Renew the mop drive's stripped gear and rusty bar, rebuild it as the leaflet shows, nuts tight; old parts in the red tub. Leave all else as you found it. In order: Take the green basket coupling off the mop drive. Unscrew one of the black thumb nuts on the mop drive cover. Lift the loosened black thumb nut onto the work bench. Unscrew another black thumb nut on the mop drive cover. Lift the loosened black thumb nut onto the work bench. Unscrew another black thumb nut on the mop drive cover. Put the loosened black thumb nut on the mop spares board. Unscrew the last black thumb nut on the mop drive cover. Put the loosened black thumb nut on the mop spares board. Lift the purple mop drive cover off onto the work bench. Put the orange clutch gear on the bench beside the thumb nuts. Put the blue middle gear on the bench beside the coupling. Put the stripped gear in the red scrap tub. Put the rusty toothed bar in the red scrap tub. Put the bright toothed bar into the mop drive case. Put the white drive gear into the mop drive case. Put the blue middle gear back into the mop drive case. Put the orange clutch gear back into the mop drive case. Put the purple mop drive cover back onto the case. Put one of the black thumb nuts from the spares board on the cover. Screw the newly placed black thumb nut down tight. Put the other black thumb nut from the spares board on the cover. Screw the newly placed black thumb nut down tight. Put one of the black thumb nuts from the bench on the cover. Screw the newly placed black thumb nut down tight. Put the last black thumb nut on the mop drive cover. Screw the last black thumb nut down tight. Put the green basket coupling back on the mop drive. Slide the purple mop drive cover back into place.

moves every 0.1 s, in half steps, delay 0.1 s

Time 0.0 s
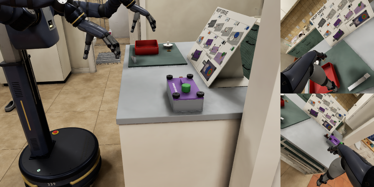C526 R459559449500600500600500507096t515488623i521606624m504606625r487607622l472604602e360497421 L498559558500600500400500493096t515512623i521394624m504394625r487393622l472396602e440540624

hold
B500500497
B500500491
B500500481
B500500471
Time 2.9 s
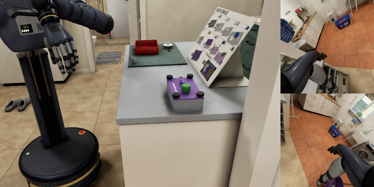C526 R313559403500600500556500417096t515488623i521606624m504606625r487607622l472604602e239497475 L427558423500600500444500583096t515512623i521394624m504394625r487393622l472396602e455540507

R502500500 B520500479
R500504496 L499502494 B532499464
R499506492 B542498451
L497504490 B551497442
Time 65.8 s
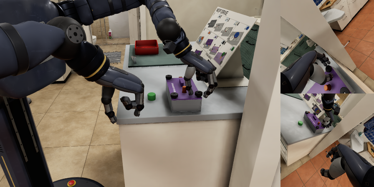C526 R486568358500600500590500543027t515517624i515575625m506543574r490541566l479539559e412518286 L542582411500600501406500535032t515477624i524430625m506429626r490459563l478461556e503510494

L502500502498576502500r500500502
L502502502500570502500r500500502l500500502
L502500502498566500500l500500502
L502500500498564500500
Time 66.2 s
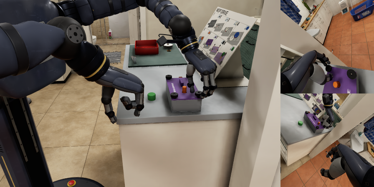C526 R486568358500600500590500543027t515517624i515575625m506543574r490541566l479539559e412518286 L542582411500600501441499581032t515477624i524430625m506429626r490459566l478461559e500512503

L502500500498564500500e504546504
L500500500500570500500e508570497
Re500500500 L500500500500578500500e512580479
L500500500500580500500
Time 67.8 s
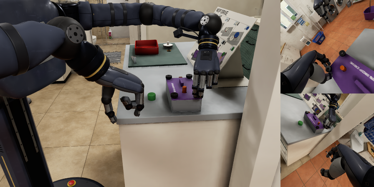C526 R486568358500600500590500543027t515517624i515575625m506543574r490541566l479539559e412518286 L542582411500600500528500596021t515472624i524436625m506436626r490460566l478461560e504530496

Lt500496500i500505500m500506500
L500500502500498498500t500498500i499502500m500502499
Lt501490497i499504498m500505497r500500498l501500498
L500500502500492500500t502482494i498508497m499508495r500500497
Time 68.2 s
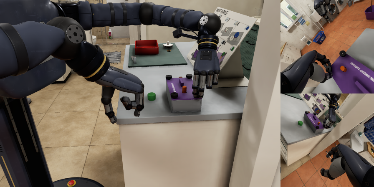C526 R486568358500600500590500543027t515517624i515575625m506543574r490541566l479539559e412518286 L542582411500600500527500596018t515471625i524438626m506438626r490460566l478461560e504530496

L500500500500462500500t502481493i499509496m499510495l501500497
L500500500500432500500t503481494i498511497m499511496r500500497e484474546
L498500500500422500500r500500497l501500498
L498498500500424500500l500500498
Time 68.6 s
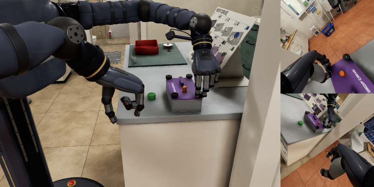C526 R486568358500600500590500543027t515517624i515575625m506543574r490541566l479539559e412518286 L542582411500600501485500599015t515468624i524438625m505439625r490460562l479461556e501526503

L498500500500426500500r500500497l500500498
L498500500500428500500e496460502
L498500500500430500500t502481494r500499497l500499498
L498500500500432500500
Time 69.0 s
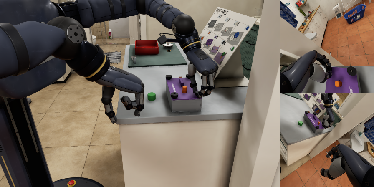C526 R486568358500600500590500543027t515517624i515575625m506543574r490541566l479539559e412518286 L542582411500600500436500576015t515469624i524438626m505439625r490460559l479460554e500518505

L498500500500428500500
L500500500502416500500r500499498l500499498e518490454
L500500500502404500500
L500500498502396500500e525492420
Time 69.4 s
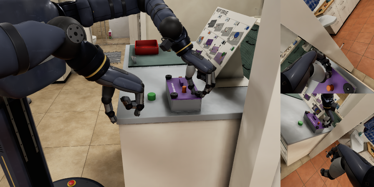C526 R486568358500600500590500543027t515517624i515575625m506543574r490541566l479539559e412518286 L542582411500600500403500524015t515469624i524438626m505439625r490458557l478459552e504517496

L500500498502392500500r499499499l500499499
L500500498502388500500
L500500498502388500500e515512396
L498500498502390502500e506494401
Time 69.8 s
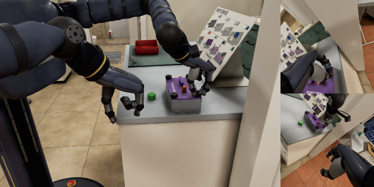C526 R486568358500600500590500543027t515517624i515575625m506543574r490541566l479539559e412518286 L542582411501600499417500444015t514469624i523439626m505439625r490458556l478458551e508518476

L498502498502394502500e496470402
L498500498502430502500e492470434
hold
L498500500500496500500
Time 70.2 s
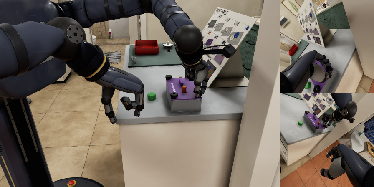C526 R486568358500600500590500543027t515517624i515575625m506543574r490541566l479539559e412518286 L542582411500600500455500411015t514469624i523439626m505439625r490458556l478458551e507514462

hold
hold
Lt502485495i499508497m500507497
Lt501494499i500503499m500503499
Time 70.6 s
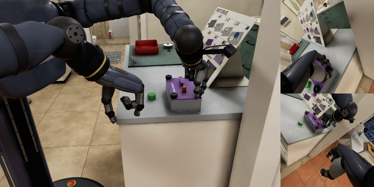C526 R486568358500600500590500543027t515517624i515575625m506543574r490541566l479539559e412518286 L542582411501600500455501410015t514469624i524439626m505439625r490458556l478458551e507514462

L500500500500504502500t500501500i500499500m500499500
L500500500500514502500t500502500i499498500m500498500
L500500500498548500500t500503500i499497500m500497500
L500500500498586500500t500504500i500496500m500496500e499480564
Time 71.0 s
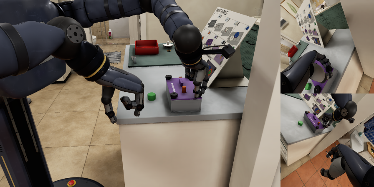C526 R486568358500600500590500543027t515517624i515575625m506543574r490541566l479539559e412518286 L542582411500600500440500420020t515471624i523436626m505437626r490458556l478458551e507513465

L498500502500602500500t500506500i500493500m500492500r500502503l500501501
L498498502500606500500m501493499r500502506l501502505e490480591
L498500502498606500500i500497500m501496500r501502506l500502503
L500500502498604500500r500500503l501502505
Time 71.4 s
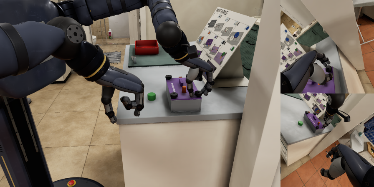C526 R486568358500600500590500543027t515517624i515575625m506543574r490541566l479539559e412518286 L542582411499600500401499487033t514477624i523429626m506429625r490460561l478460554e506509484

L500500502500604500500r500500502l501501504e477504590
L500498502498600500500r500500502
L500498502498588500500r500500502e480494550
L502500502498574500500r500500502l500500502
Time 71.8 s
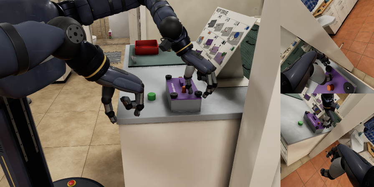C526 R486568358500600500590500543027t515517624i515575625m506543574r490541566l479539559e412518286 L541582411500600501418499558033t514477624i523430626m506429626r490460564l479461558e501509500

L502498500498566500500r500500502
L502500500498564500500
L504500502498562500500
L502500502500562500500e506556505
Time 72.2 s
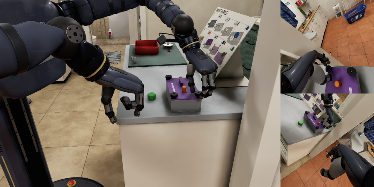C526 R486568358500600500590500543027t515517624i515575625m506543574r490541566l479539559e412518286 L542582411500600500450500587033t514477624i523430626m506429626r490460566l479461560e500511503

L502500500500566500500e510568497
L502502500500574500500e513576485
L500500500500580500500
L500502502500564500500
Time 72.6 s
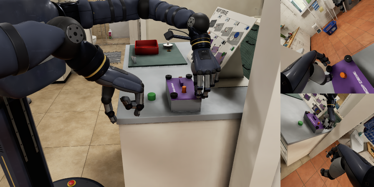C526 R486568358500600500590500543027t515517624i515575625m506543574r490541566l479539559e412518286 L542582411500600501509499600033t514477624i523430626m506429626r490460566l479461560e503527500

L500498498498542500500
L498500498500522500500
hold
L500500502
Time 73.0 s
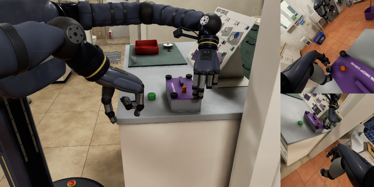C526 R486568358500600500590500543027t515517624i515575625m506543574r490541566l479539559e412518286 L542582411500600500528500596033t514477624i523430626m506429626r490460566l479461560e504529495

L500500502500500500500
hold
Lt501498500i500503500m500503500
Lt501495500i500506500m500506500
hold
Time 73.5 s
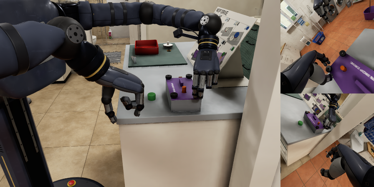C526 R486568358500600500590500543027t515517624i515575625m506543574r490541566l479539559e412518286 L542582411500600500529500596031t515476624i523431626m506431626r490460566l479461560e504529496

L500500500500498500500t500495500i500506500m500506500
Lt500496500i500506500m500506500
L500500500500498500500t500496500i500506500m500506500
Lt500500499i500502499m500502499
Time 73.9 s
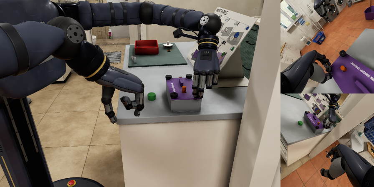C526 R486568358500600500590500543027t515517624i515575625m506543574r490541566l479539559e412518286 L542582411500600500528500596020t515471624i524437626m506437626r490460566l479461560e504529496

L500500502500498500500t500492498i499505498m500504498r500500499l500500499
L500500502500496500500t501484495i499508497m499507496r500500497l501500497
L500500502500474500500t502479494i498510497m499509496
L500498500500440498500t502481494r500500497
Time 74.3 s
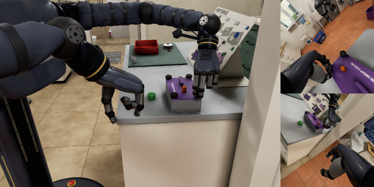C526 R486568358500600500590500543027t515517624i515575625m506543574r490541566l479539559e412518286 L542582411500600500519500598016t515470624i524439625m506439625r490460563l479461557e504529498

Re500498500 L500498500500422498500t503481494i498510497m500510496r500500497l501500497e482462544
L498498500500424500500
L498498500500428500500r500500497
L498498498498430500500r500499497l500500498
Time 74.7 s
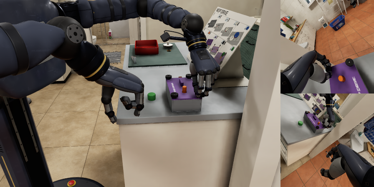C526 R486568358500600500590500543027t515517624i515575625m506543574r490541566l479539559e412518286 L542582411500600501463499593015t515470624i523440625m506439625r490460560l479461555e500521505

L498498498498432500500e498466498
L498498500500432500500
L498498498502432500500r500499498l500499498
L500500498502424500500
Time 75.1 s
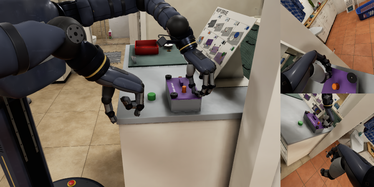C526 R486568358500600500590500543027t515517624i515575625m506543574r490541566l479539559e412518286 L542582411500600500422500562015t514470624i523440625m506439625r490459558l479461553e501516503

L500500498500410500500e520490448
L500498498500400500500r499499499l500499499
L500500498500394500500e525492410
L500500498502390502500
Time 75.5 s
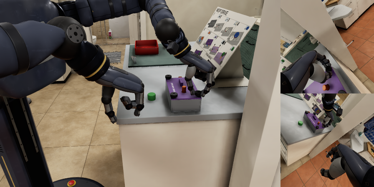C526 R486568358500600500590500543027t515517624i515575625m506543574r490541566l479539559e412518286 L542582411500600499400500504015t514470624i523440625m506439625r490458556l478459551e504515493

L500498498502388502500
L500500496502388502500e511512397
L498500496502388502500e502492400
L496498498502410502500e495476416
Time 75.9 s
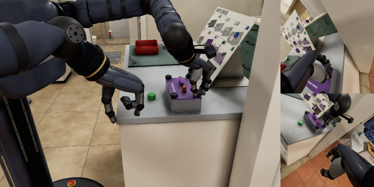C526 R486568358500600500590500543027t515517624i515575625m506543574r490541566l479539559e412517286 L542582411500600499438500421015t514470624i523440625m506439625r490458556l478459551e508515467

L496498498502454502500
hold
Lt504483495i499508497m499509496r500499499l500499500
L498498500500500500500t504486496i499506498m499508497
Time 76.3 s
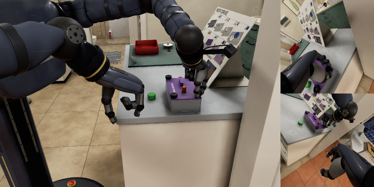C526 R486568358500600500590500543027t515517624i515575625m506543574r490541566l479539559e412518286 L542582411500600500455500411016t515470624i524440625m506439625r490458556l478459551e507514462

hold
Lt503486496m500507497
hold
hold
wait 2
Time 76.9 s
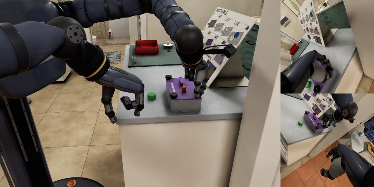C526 R486568358500600500590500543027t515517624i515575625m506543574r490541566l479539559e412518286 L542581411500600500455500411017t516470624i524439626m506438626r490457555l478458551e507514462

Lt501492498i499504499m500504498
Lt500499500i500501500m500501500
L500498500500504500500t500501500i500499500m500499500
L500498500500514500500t500503500i500497500m500497500
L500498500500552500500t501503500i500496500m500496500e499482536
L498500502500592500500t500507500i500491500m500492500r500501502l500501501
L496500502500608500500t500504500i500493500r500502504l501502503e493474587
